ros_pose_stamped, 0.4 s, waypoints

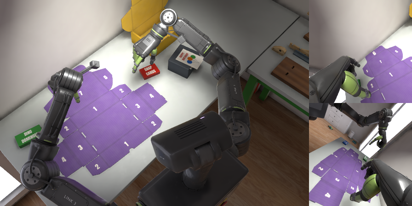R 527 -238 198, 1 25 -97, 0 97 25, 56, tips 15 -2 124, 15 95 125, 6 43 75, -10 40 66, -22 39 60. L 583 69 253, 0 0 -100, -100 1 0, 56, tips 15 2 125, 15 -95 126, 6 -43 75, -10 -40 66, -22 -39 60. Base. Camera -113 264 1234, 39 -35 -85, -66 -75 0
right_pose: {position: {x: 0.5265, y: -0.2385, z: 0.1979}, orientation: {x: 0.003, y: 0.992, z: 0.124, w: 0.004}}
right_gripper: {position: 0.0559}
right_thumb: {thumb_x: 0.0152, thumb_y: -0.0018, thumb_z: 0.1242}
right_index: {index_x: 0.0153, index_y: 0.0949, index_z: 0.1254}
right_middle: {middle_x: 0.0064, middle_y: 0.0433, middle_z: 0.0747}
right_ring: {ring_x: -0.0097, ring_y: 0.0402, ring_z: 0.0665}
right_little: {little_x: -0.0216, little_y: 0.0388, little_z: 0.0597}
left_pose: {position: {x: 0.5834, y: 0.0690, z: 0.2527}, orientation: {x: -0.705, y: 0.710, z: 0.001, w: 0.000}}
left_gripper: {position: 0.0560}
left_thumb: {thumb_x: 0.0153, thumb_y: 0.0021, thumb_z: 0.1250}
left_index: {index_x: 0.0153, index_y: -0.0946, index_z: 0.1257}
left_middle: {middle_x: 0.0064, middle_y: -0.0432, middle_z: 0.0746}
left_ring: {ring_x: -0.0097, ring_y: -0.0404, ring_z: 0.0665}
left_little: {little_x: -0.0216, little_y: -0.0390, little_z: 0.0601}
base: {forward: 0.0000, left: 0.0000, turn_left: 0.000}

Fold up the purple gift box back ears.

right_pose: {position: {x: 0.5424, y: -0.2258, z: 0.1631}, orientation: {x: 0.002, y: 0.992, z: 0.124, w: 0.004}}
right_gripper: {position: 0.0307}
right_thumb: {thumb_x: 0.0159, thumb_y: 0.0150, thumb_z: 0.1086}
right_index: {index_x: 0.0158, index_y: 0.0791, index_z: 0.1088}
right_middle: {middle_x: 0.0065, middle_y: 0.0432, middle_z: 0.0745}
right_ring: {ring_x: -0.0096, ring_y: 0.0402, ring_z: 0.0671}
right_little: {little_x: -0.0214, little_y: 0.0388, little_z: 0.0594}
left_pose: {position: {x: 0.5870, y: 0.0895, z: 0.2055}, orientation: {x: -0.589, y: 0.808, z: -0.025, w: -0.001}}
left_gripper: {position: 0.0306}
left_thumb: {thumb_x: 0.0159, thumb_y: -0.0157, thumb_z: 0.1074}
left_index: {index_x: 0.0154, index_y: -0.0786, index_z: 0.1086}
left_middle: {middle_x: 0.0064, middle_y: -0.0431, middle_z: 0.0745}
left_ring: {ring_x: -0.0097, ring_y: -0.0404, ring_z: 0.0670}
left_little: {little_x: -0.0212, little_y: -0.0390, little_z: 0.0604}
